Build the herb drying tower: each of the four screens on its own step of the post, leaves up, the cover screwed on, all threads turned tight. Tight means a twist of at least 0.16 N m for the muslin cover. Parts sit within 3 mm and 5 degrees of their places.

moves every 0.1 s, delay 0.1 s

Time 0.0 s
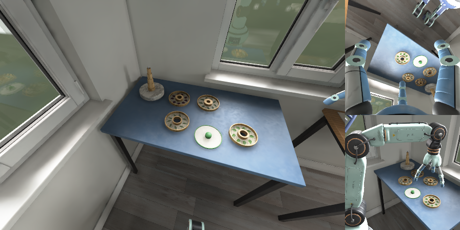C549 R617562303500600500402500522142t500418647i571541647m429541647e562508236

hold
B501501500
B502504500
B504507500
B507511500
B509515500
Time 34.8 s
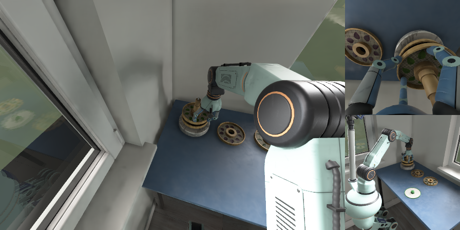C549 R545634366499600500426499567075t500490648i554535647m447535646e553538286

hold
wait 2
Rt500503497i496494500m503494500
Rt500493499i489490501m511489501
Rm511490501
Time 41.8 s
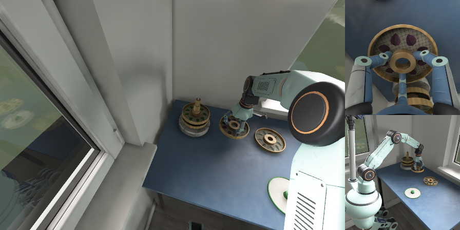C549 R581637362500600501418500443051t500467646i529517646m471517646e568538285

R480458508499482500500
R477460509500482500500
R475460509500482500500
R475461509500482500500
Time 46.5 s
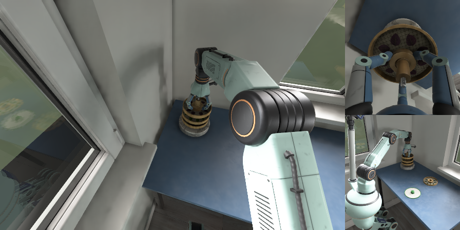C549 R533623378500600500494500400051t500467646i529517646m471517646e546548293

R500506500
R500505500
R500504500
R500503500
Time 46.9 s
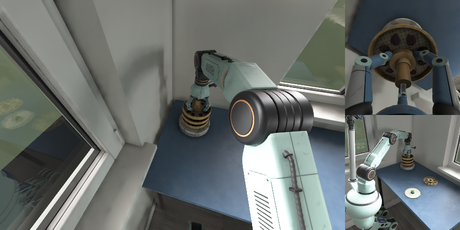C549 R533625378500600500494500400051t500467646i529517646m471517646e546548293

R500503500
R500500500
hold
hold
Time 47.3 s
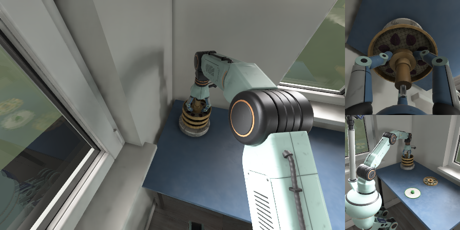C549 R533625378500600500494500400051t500467646i529516646m471517646e546548293

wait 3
Rt500520492i476485489m524484489
Rt500507498i491495498m509494498
Rt500499500i501500500m499500500
Rt500497500i503501500m497502500
Rt500496500i504502500m496502500
Rt500490500i508505500m491505500
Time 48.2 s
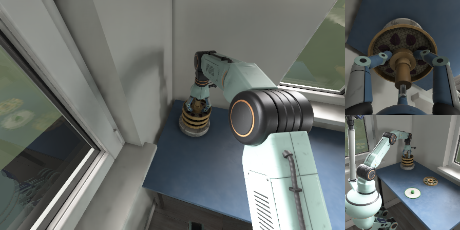C549 R533625378500600500494500400058t500463646i532518646m468519646e546548293

hold
Rm495503500
hold
hold
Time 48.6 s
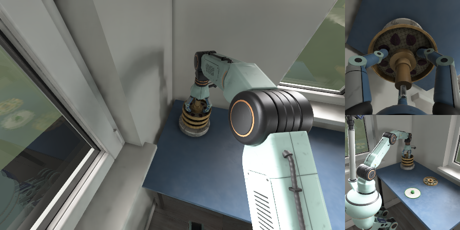C549 R533625378500600500494500400074t500455646i539522646m461522646e546548293

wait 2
R500498500
R500488500
R500477500500501500500
R500466500500503500500
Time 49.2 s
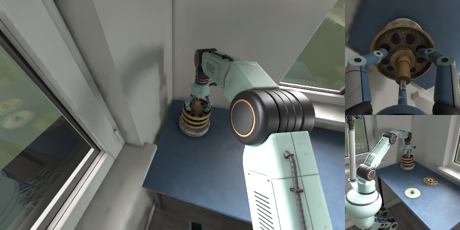C549 R533620378500600501493501400074t500455646i539522646m461522646e546547293

R502460500499506500500
R514463496499508500500
R528474492500509500500
R538494488500509500500
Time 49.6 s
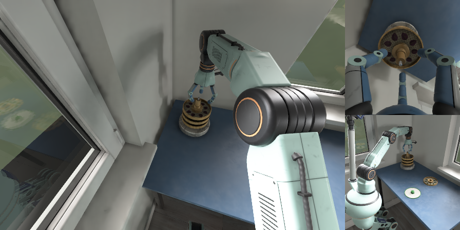C549 R541605376500600500481501402074t500455646i539522646m461522646e549543290

R544511486500509500500
R546519486500509500500
R546521487500509500500
R547521486500509500500
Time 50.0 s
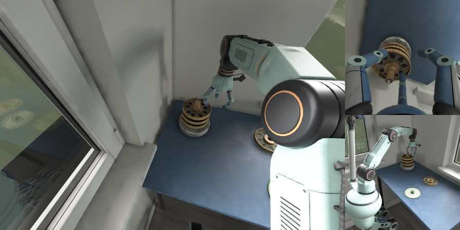C549 R558612371500600500469500405074t500455646i539522646m461522646e558537285

R546521486500509500500
R545521486500509499500
R546521486500509499500
R546520486500508500500
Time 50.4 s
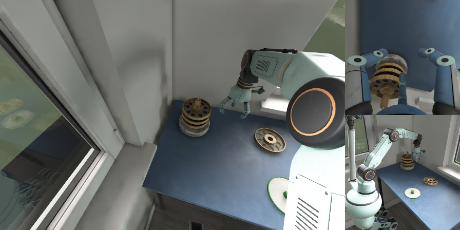C549 R581623364500600500455500411074t500455646i539522646m461522646e566535283

R546520486500508500500
R546520486499509499500
R545520486500509499500
R545521486500509500500
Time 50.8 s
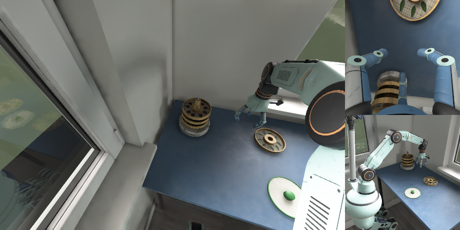C549 R599630360500600500445500416074t500455646i539522646m461522646e575537282

R546521486500509500500
R546521486500509499500
R545521486500509499500
R542522487500508499500
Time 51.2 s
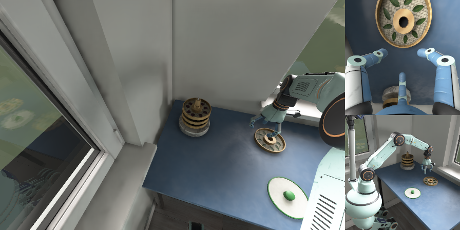C549 R619640354500600500434500425074t500455646i539522646m461522646e584542283

R536522489500507499500
R528520491500505500500
R519516495
R509509497
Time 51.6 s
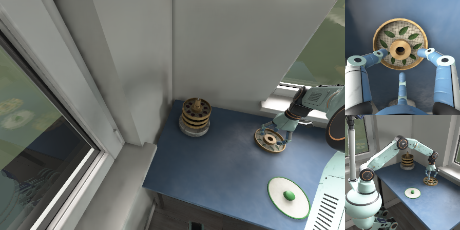C549 R632648350499600500429499430074t500455646i539522646m461522646e591548284

R503503499500500499500
R500500500
hold
hold
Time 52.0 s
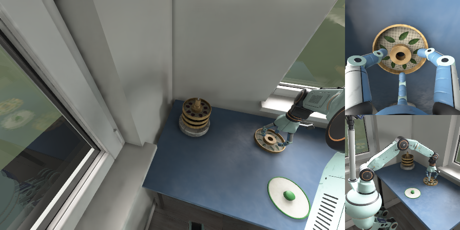C549 R633649350500600500429500430074t500455646i539522646m461522646e592548284

R500509503
R501518505
R502521505
R501517502
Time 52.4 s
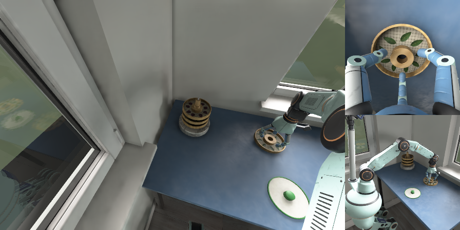C549 R633655352500600500429500430074t500455646i539522646m461522646e593552286

R500509500
hold
R500500500
hold
Rt500505500i496498500m504498500
hold
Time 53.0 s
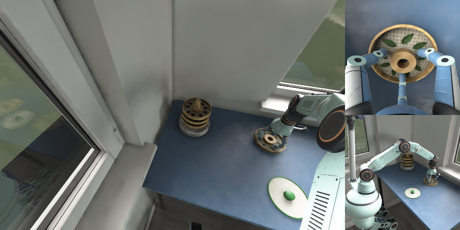C549 R633658352500600500429500430074t500455646i539522646m461522646e593554287

Ri496498500m504498500
Rt500504500i496498500m504498500
Rt500504500i496498500m504498500
Rt500504500i496498500m504497500
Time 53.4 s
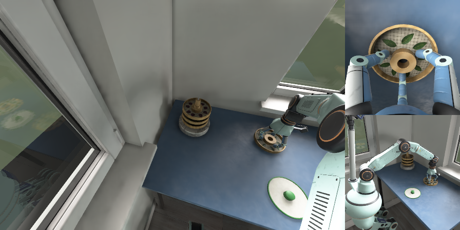C549 R633658352500600500429500430063t500461646i534520646m466520646e593554287

Rt500504500i496498500m504497500
Rt500504500i496498500m504497500
Rt500504500i499499500m504498500
Rt500501500i499499500m501500500
Rt500510497i486492495m514492495
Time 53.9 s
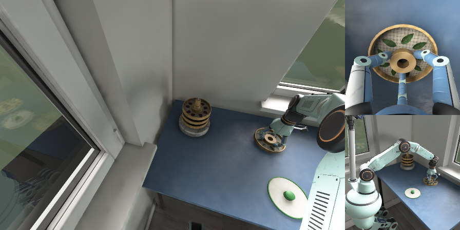C549 R633658352500600500429500430053t500466646i530517646m471517646e593553287

Rt500520493i473485488m526485488
R500498500t500527489i466481482m534481482
R500489500m533482482
R498479501
R489470503500497500500i468481483m532482483
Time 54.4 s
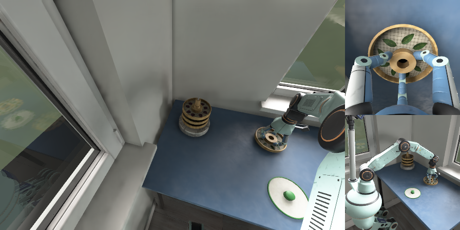C549 R633653352500600500429500430051t500467646i529518646m471516646e592551286

R479465506500493500500
R467466509500491500500
R459470512500491500500
R455471513499490500500
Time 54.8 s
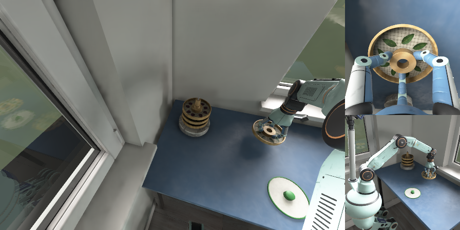C549 R619639355501600501438501422051t500467646i529518646m471516646e584542283

R456471513499490501500
R456471513500490501500
R455470513500490501500
R455471512500490500500
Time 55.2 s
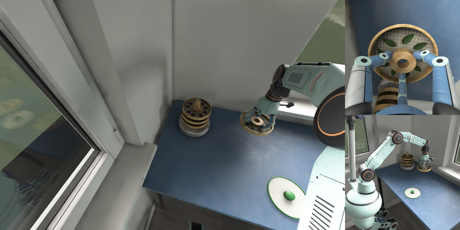C549 R600626360500600500450500413051t500467646i529518646m471516646e575537282

R456471513500490500500
R456471513500490501500
R456471513500490501500
R457472512500491500500
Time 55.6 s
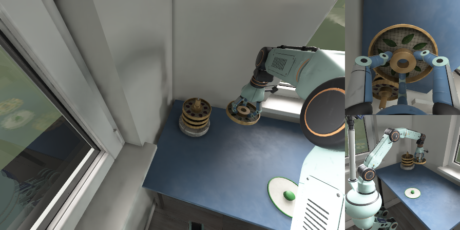C549 R580613366500600500464501407051t500467646i529518646m471516646e566534281

R456472512500491500500
R454474513500490501500
R453478514499490501500i469480483m532483483
R451486515499490501500
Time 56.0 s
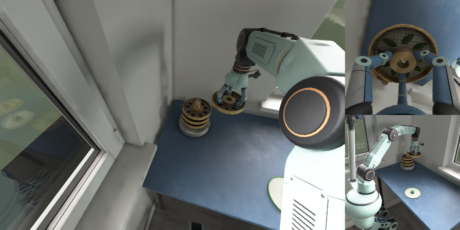C549 R560602371500600500478500402051t500467646i530518646m471516646e558536284

R450494515500490500500
R452500514500491500500
R456502512500492501500
R466502509500495501500
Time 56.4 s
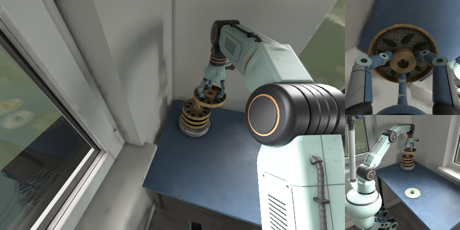C549 R539600376500600500492500400051t500467646i530517646m472516646e549544290

R476502507
R487501504
hold
hold
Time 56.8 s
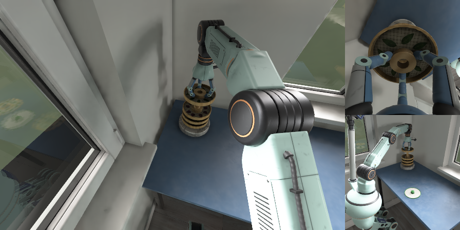C549 R532601378500600500493500400051t500467646i530517646m472517646e546548293

hold
hold
hold
R500502500
R500505500
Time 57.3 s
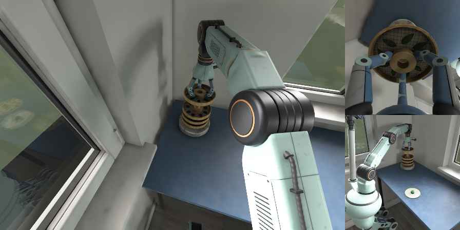C549 R532601378500600500493500400051t500467646i530517646m472517646e546547293

R500506500
R500505500
R500505500
R500505500
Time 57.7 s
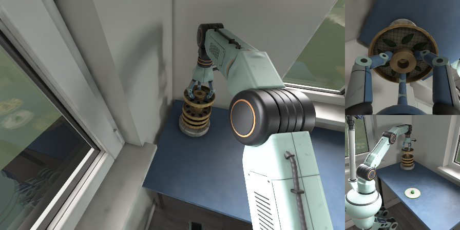C549 R532604378500600500493500400051t500467646i530517646m472517646e546547293

R500505500
R500505500
R500505500
R500505500
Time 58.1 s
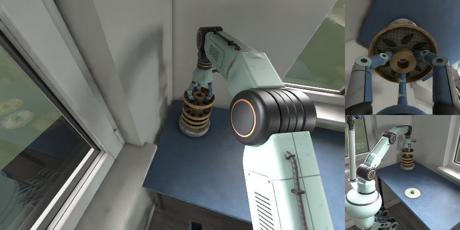C549 R532606378500600500493500400051t500467646i530517646m472517646e546547293

R500504500
R500504500
R500504500
R500505500
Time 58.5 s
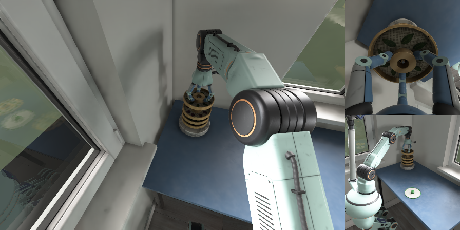C549 R532608378500600500493500400051t500467646i530517646m472517646e546547293

R500505500
R500505500
R500505500
R500506500
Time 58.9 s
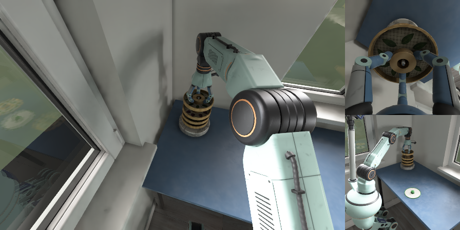C549 R532610378500600500493500400051t500467646i530517646m472517646e546547293

R500506500
R500505500
R500505500
R500506500
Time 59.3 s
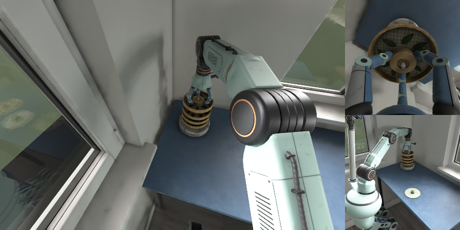C549 R532613378500600500493500400051t500467646i530517646m472517646e546547293

R500506500
R500505500
R500505500
R500505500
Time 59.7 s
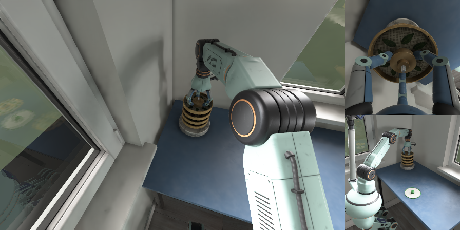C549 R532615378500600500493500400051t500467646i530517646m472517646e546547293

R500504500
R500503500
R500500500
hold
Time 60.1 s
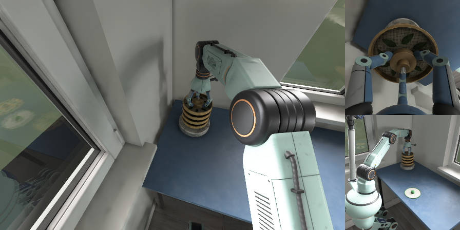C549 R532616378500600500493500400051t500467646i530517646m472517646e546547293

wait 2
Ri468481484m531481483
hold
Rt500521492i473485488m526484488
Rt500508498i489493497m511494497
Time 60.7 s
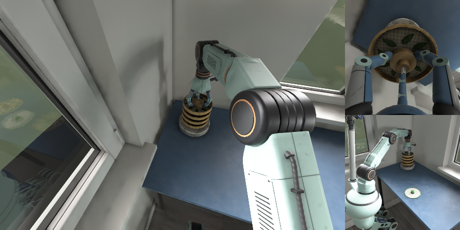C549 R532616378500600500493500400051t500467646i530518646m471516646e546547293

Rt500499500i501500500m500501500
Rt500497500i503501500m498502500
Rt500496500i504502500m497503500
Rt500490500i509504500m491506500
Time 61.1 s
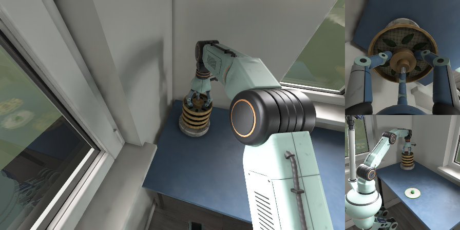C549 R532616378500600500493500400056t500464646i532519646m469518646e546547293

hold
Ri505502500m494503500
Ri501501500
hold
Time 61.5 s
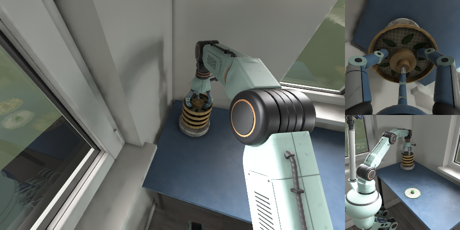C549 R532616378500600500493500400074t500455646i539522646m461522646e546548293

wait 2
R500498500
R500489499
R502480498
R512480488500504500500
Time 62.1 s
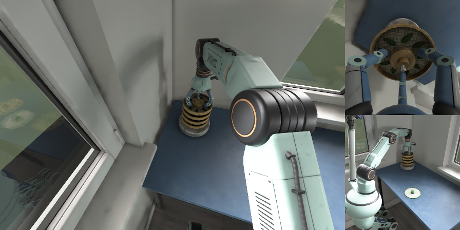C549 R533612378500600500493500400074t500455646i539522646m461522646e547546292

R524486475500509500500
R531492466500511500500
R535496462500512500500
R536499461500513500500
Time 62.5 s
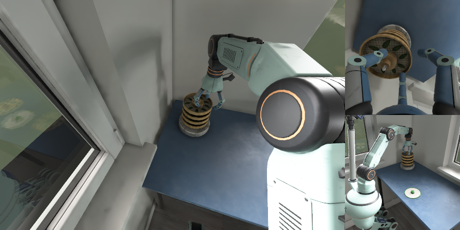C549 R547608362500600501476500403074t500455646i539522646m461522646e553531279

R537500460500513499500
R537499460499513499500
R537499460499513500500
R536502461499513500500
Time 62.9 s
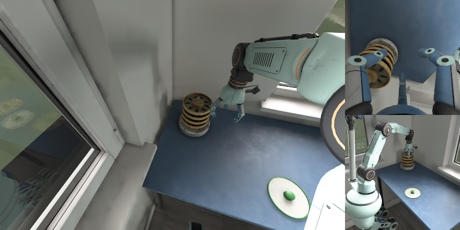C549 R564608345500600501457500410074t500455646i539522646m461522646e559520265

R536504461499513500500
R536506462499513499500
R535509462499513499500
R535514462500513499500
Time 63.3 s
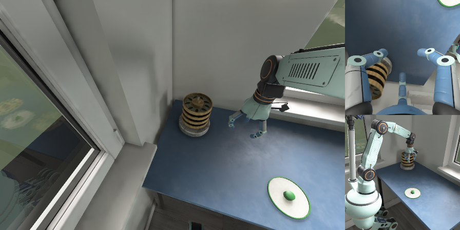C549 R578611331500600500442500419074t500455646i539522646m461522646e562514253

R534517463500513500500
R533519465499513500500
R532522466499512499500
R532524465500513499500
